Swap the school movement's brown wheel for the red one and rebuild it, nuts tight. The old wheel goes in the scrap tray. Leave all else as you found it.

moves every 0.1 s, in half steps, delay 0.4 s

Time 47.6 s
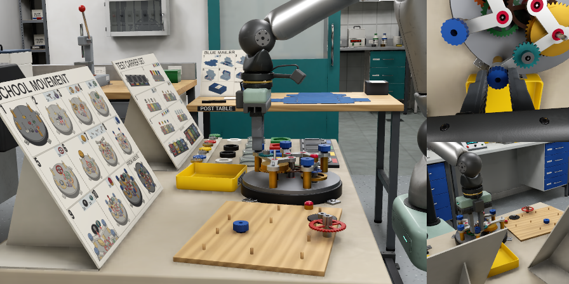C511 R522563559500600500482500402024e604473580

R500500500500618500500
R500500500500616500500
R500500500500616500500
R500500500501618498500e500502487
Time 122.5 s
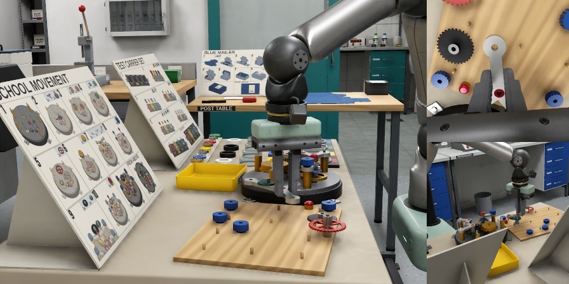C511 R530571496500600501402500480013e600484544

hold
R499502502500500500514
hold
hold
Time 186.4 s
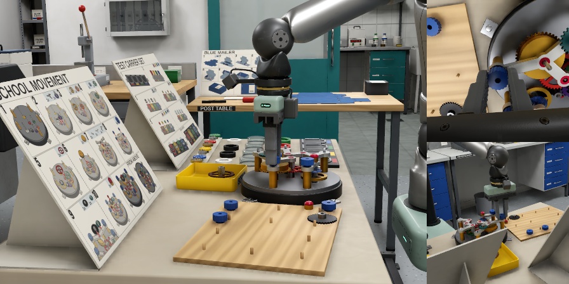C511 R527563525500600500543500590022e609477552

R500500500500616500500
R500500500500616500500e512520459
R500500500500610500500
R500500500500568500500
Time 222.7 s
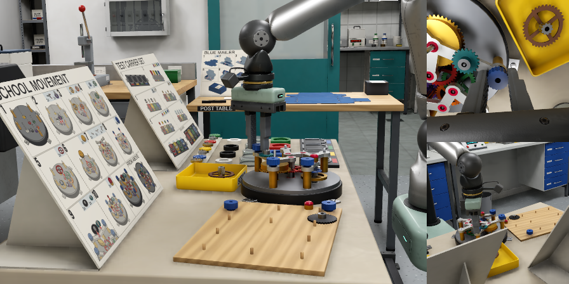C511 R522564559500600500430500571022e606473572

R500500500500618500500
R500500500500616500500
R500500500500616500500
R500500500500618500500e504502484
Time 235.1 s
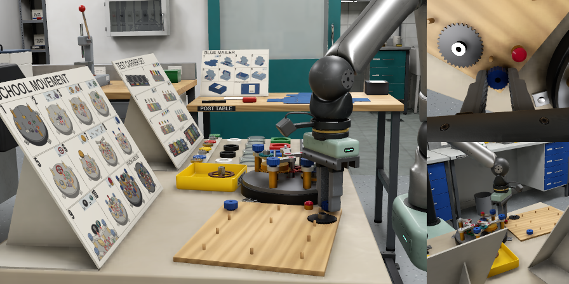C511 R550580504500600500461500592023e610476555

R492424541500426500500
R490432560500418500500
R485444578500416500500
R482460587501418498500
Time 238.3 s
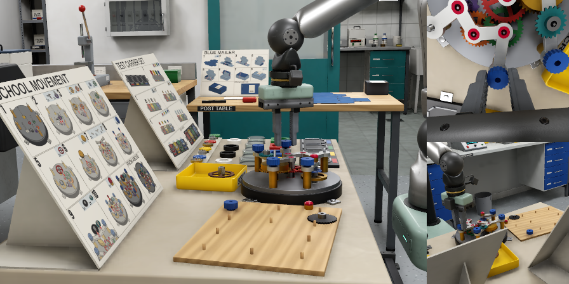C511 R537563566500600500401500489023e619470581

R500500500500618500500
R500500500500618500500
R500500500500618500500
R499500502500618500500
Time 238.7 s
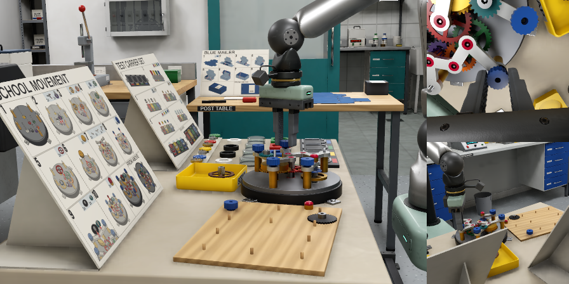C511 R538563566500600500429500571023e620470581

R499500502500616500500
R499500502500618500500
R499500502500618500500
R499500502500618500500
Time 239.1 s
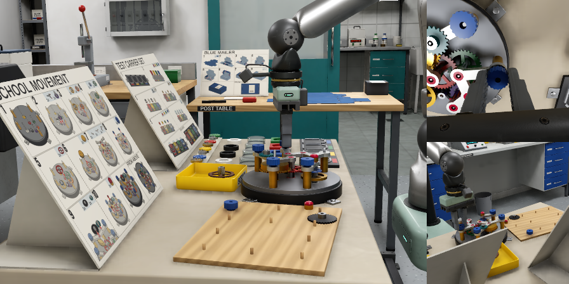C511 R538563566500600500512500599023e619470581

R499500502500618500500
R499500502500618500500
R499500502500618500500
R499500502500618500500
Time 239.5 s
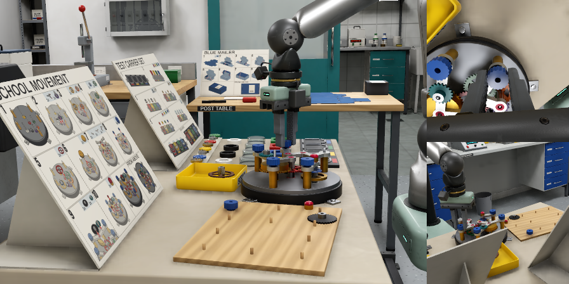C511 R537563566500600500585500553023e619470581

R499500502500616500500
R501500503500608500500
R501500503500568500500
R501500503500524500500
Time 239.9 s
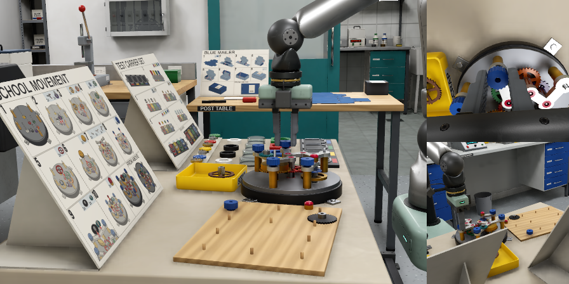C511 R537563566500600500594500466023e619470581

hold
hold
R502500501501450498510
R502500501500400500500
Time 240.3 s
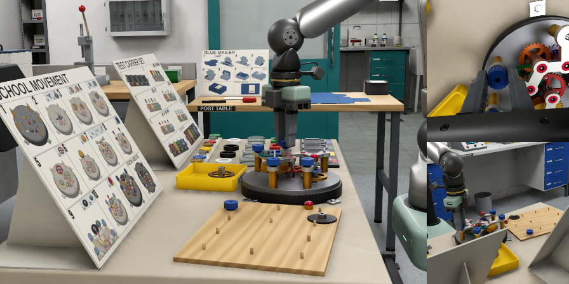C511 R537564566500600499556500417023e619470581

R500500500500382500500
R500500500500382500500
R500500500500382500500
R500500500500382500500
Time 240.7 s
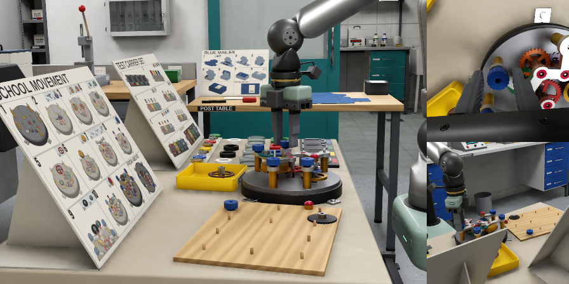C511 R537564566500600500575500433033e619470581

R500500500500382500500
R500500500500382500500
R500500500500382500500
R500500500500384500500
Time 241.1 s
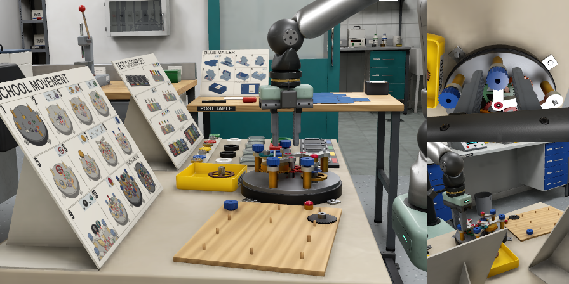C511 R538563566500600500599500517033e619470581

R500500500500384500500
R500500500500382500500
R500500500500382500500
R500500500500384500500
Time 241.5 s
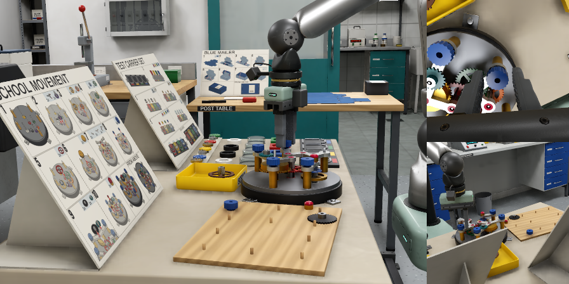C511 R537564566500600500547500588033e619470581

R500500500500384500500
R500500500500382500500
R500500500500382500500
R500500500500384500500
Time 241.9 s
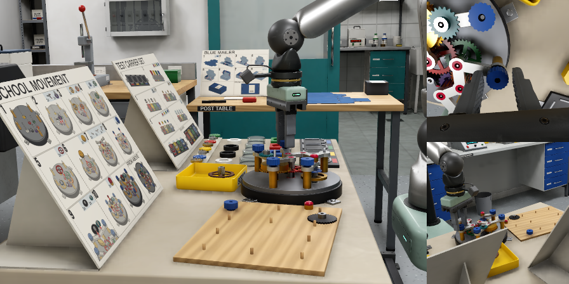C511 R537563566500600500461500592033e620470582

R500500500500382500500
R500500500500382500500
R500500500500382500500
R500500500500382500500
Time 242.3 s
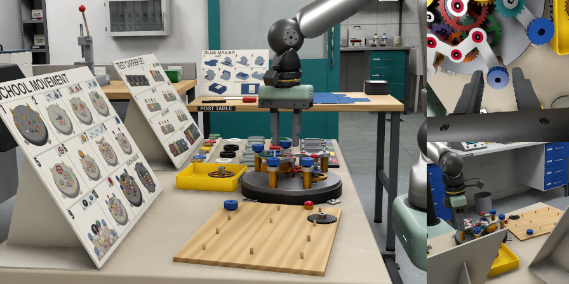C511 R537563566500600500407500537033e619470582

R500500500499384502500
R500500500499400502466
R500500500500482500500
R500500500500570500500
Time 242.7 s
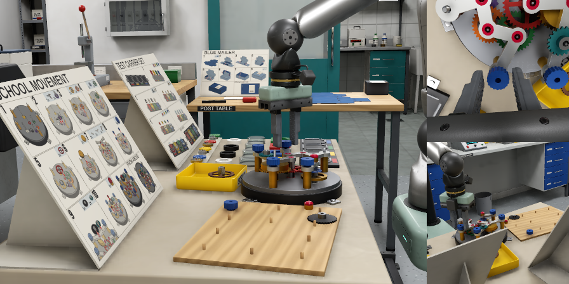C511 R537564566500600500413500450033e619470582

R500500500500612500500
R500500500500618500500
R500500500500616500500
R500500500500618500500
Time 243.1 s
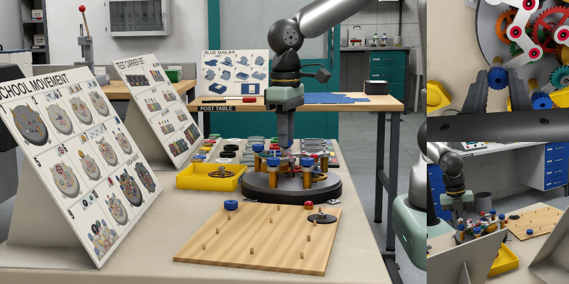C511 R537564566500600500447500415022e619470582

R502500501500618500500
R502500501500618500500
R502500501500618500500
R502500501500618500500
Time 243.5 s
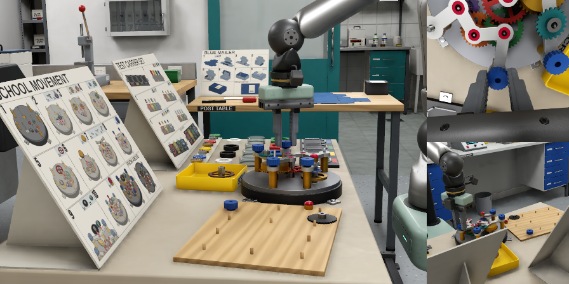C511 R537564566500600500401500489022e620470582

R502500501500618500500
R502500501500618500500
R502500501498618499500
R502500501498618499500
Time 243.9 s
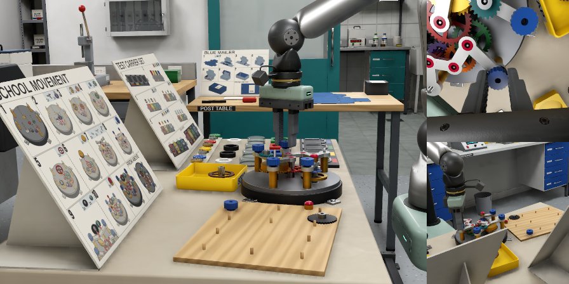C511 R537564566500600500430500571022e620470582

R502500501500616500500
R502500501500618500500
R502500501500618500500
R502500501500616500500
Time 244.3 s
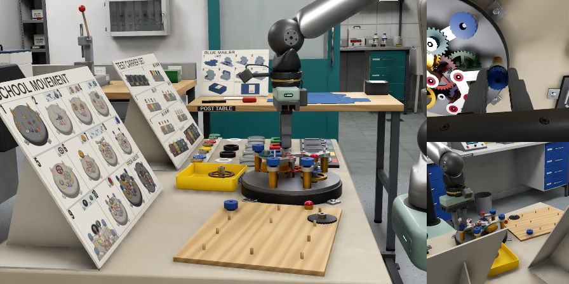C511 R537564566500600500512500599022e619470582

R500500500500618500500
R500500500500618500500
R500498500500618500500
R500498500500618500500
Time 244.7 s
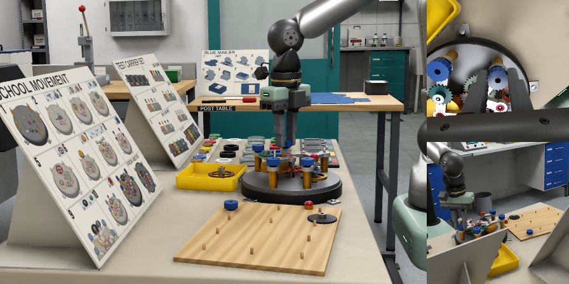C511 R537564566500600500579500562022e619470582

R500498500500618500500
R500498500500600500512
R500498500500518500500
R500500500500430500500
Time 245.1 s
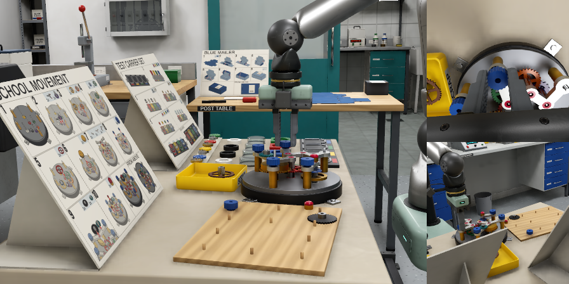C511 R537564566500600500594500466022e619470582

R500500500500390500500
R500500500500382500500
R500500500500382500500
R500500500500382500500
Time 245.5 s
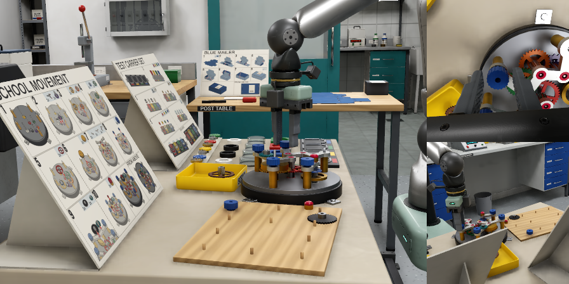C511 R537563566500600500575500434034e619470582

R500500500500382500500
R500500500500382500500
R500500500500382500500
R502500501500382500500
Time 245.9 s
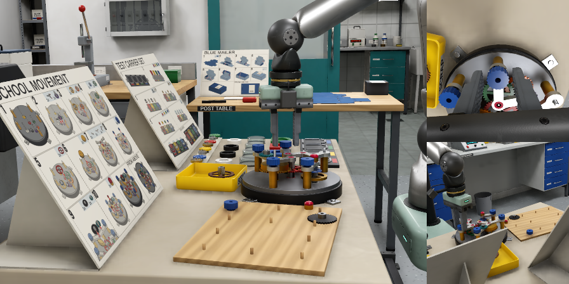C511 R537563566500600500598500517034e619470582

R500500500500384500500
R500500500500384500500
R500500500501382498500
R500500500500382500500
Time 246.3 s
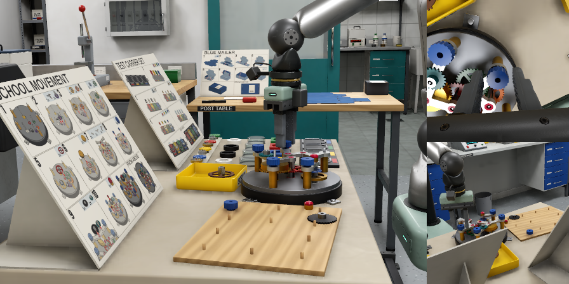C511 R537563566500600500548500588034e619470582

R500502500500382500500
R500500500500382500500
R500500500500382500500
R500500500500384500500
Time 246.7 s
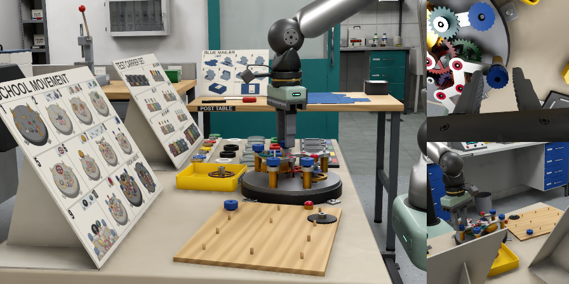C511 R538563566500600500461500592034e619470582

R500500500500384500500
R500500500500382500500
R500500500500382500500
R500500500499382502500
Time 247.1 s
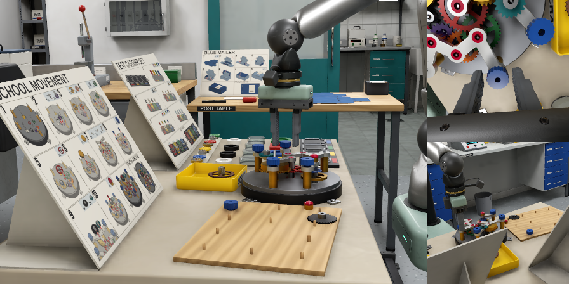C511 R538564566500600500404500527034e619470582

R500500500499382502500
R500500500500392500500
R500500500500434500500
R500500500500476500500
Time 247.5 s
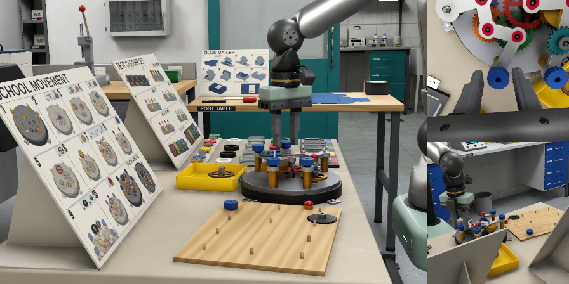C511 R537564566500600500419500441034e619470582

hold
hold
R500500500500552500466
R500500500500602500500
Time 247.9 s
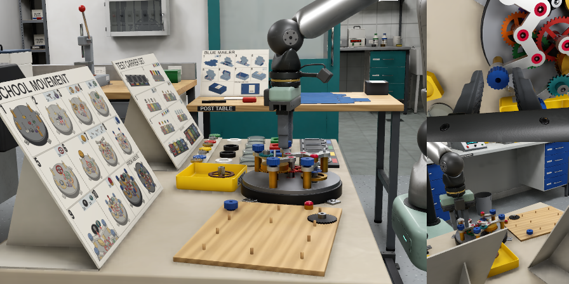C511 R538564566500600500470500405034e619470582

R500500500500616500500
R500500500500616500500
R500500500500618500500
R500500500500618500500
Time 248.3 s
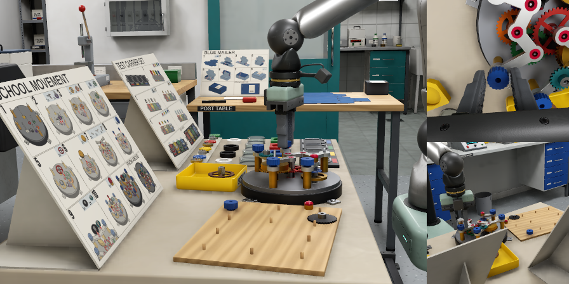C511 R537564566500600500446500416024e619470582

R500500500500618500500
R502500501500616500500
R502500501500616500500
R502500501500618500500
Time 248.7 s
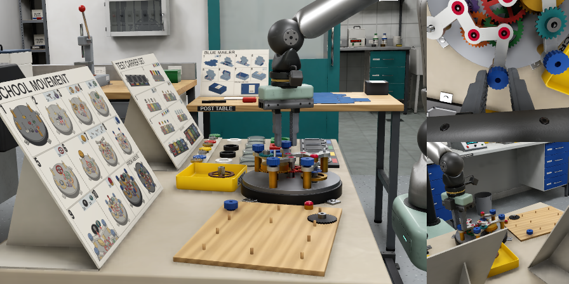C511 R537564566500600500401500489024e619470582

R502500501500618500500
R502500501500618500500
R502500501500618500500
R502500501500618500500
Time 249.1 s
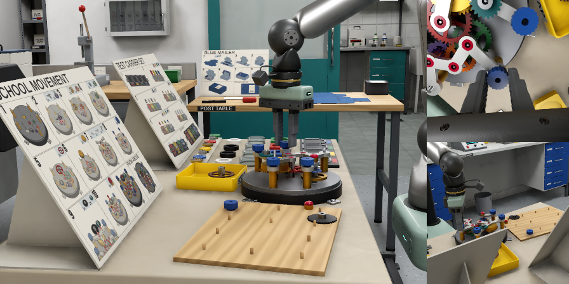C511 R537564566500600500429500571024e619470582

R502500501500618500500
R502498501500618500500
R500498500500618500500
R500498500500616500500
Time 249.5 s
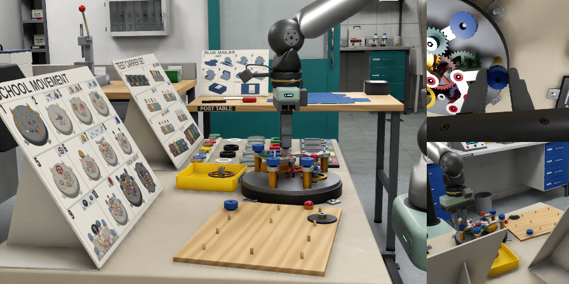C511 R537564566500600500512500599024e619470582

R500498500500616500500
R500498500500618500500
R500498500500618500500
R500498500500618500500
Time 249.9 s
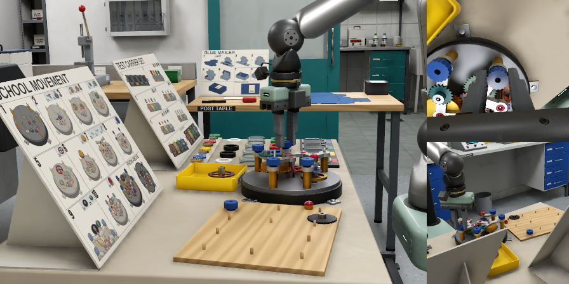C511 R537564566500600500585500552024e619470582

R500498500500616500500
R500498500500600500510
R500498500500518500500
R500498500500430500500
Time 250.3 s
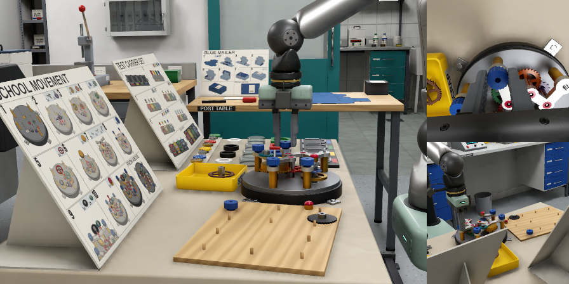C511 R537564566500600500594500466024e619470582

R500500500500390500500
R500500500500382500500
R502500501500382500500
R502502501500384500500
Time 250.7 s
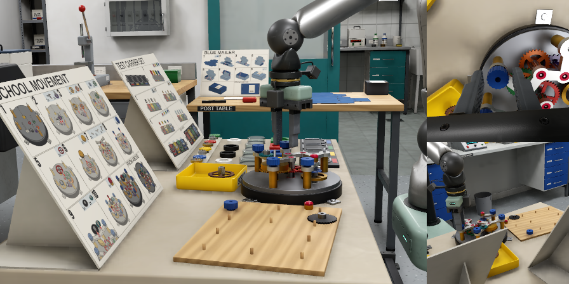C511 R537563566500600500575500434034e619470582

R500502500500384500500
R500500500500382500500
R500500500500382500500
R500500500500382500500
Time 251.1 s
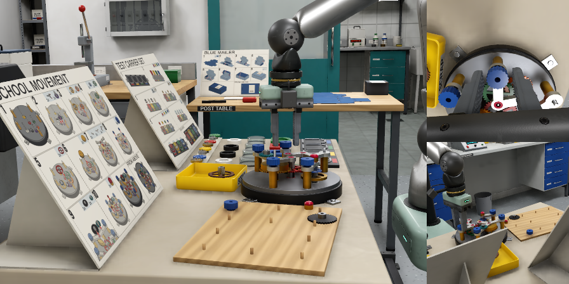C511 R538563566500600500600500506034e619470582

R500500500501382498500
R500500500501382498500
R500500500500384500500
R500500500500384500500
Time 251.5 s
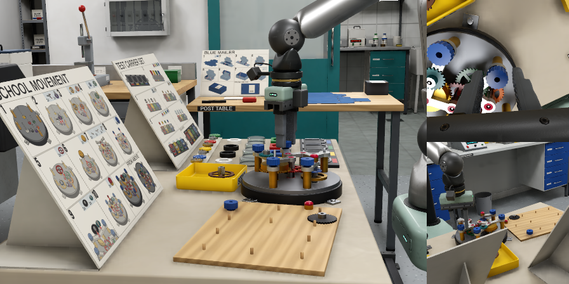C511 R538564566499600500548500588034e620470582

R500500500500382500500
R500500500500382500500
R500500500500384500500
R500500500500384500500
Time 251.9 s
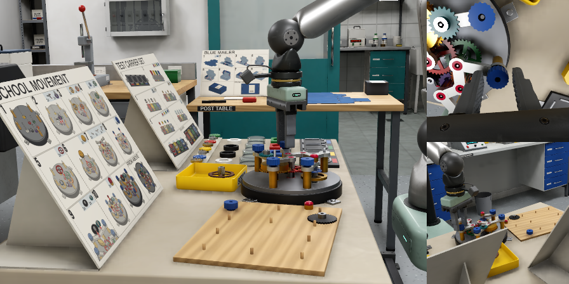C511 R538564566500600500461500592034e619470582

R500500500500382500500
R500500500500382500500
R500500500500382500500
R500500500500382500500
